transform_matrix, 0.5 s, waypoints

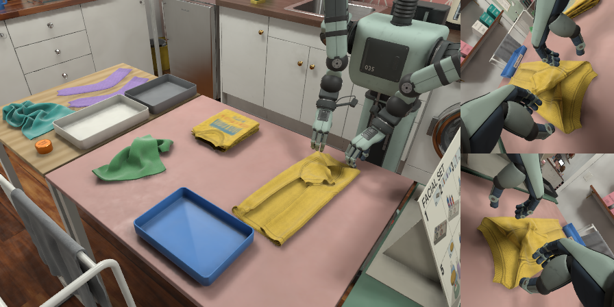R 409 -28 861, -1 0 -100, 93 37 -1, 39, tips 13 13 105, 18 65 106, 4 64 105, -10 64 102. L 411 98 863, 0 0 -100, -91 40 0, 38, tips 13 -14 105, 17 -64 105, 3 -64 105, -10 -64 102. Base. Camera 1325 412 1534, -59 -55 -59, -68 73 0
right matrix: -0.366 0.931 -0.009 0.409 0.931 0.366 -0.004 -0.028 -0.001 -0.010 -1.000 0.861; gripper: 0.039; thumb: 0.013 0.013 0.105; index: 0.018 0.065 0.106; middle: 0.004 0.064 0.105; ring: -0.010 0.064 0.102
left matrix: -0.405 -0.914 0.000 0.411 -0.914 0.405 0.000 0.098 0.000 0.000 -1.000 0.863; gripper: 0.038; thumb: 0.013 -0.014 0.105; index: 0.017 -0.064 0.105; middle: 0.003 -0.064 0.105; ring: -0.010 -0.064 0.102
base: 0.000 0.000 0.000

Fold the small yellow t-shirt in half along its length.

right matrix: -0.366 0.931 -0.009 0.402 0.931 0.366 -0.004 -0.027 0.000 -0.009 -1.000 0.847; gripper: 0.034; thumb: 0.013 0.016 0.105; index: 0.018 0.062 0.106; middle: 0.004 0.063 0.105; ring: -0.010 0.063 0.102
left matrix: -0.405 -0.914 -0.001 0.404 -0.914 0.405 0.001 0.095 0.000 0.001 -1.000 0.848; gripper: 0.033; thumb: 0.013 -0.016 0.104; index: 0.017 -0.062 0.105; middle: 0.003 -0.062 0.105
base: 0.000 0.000 0.001
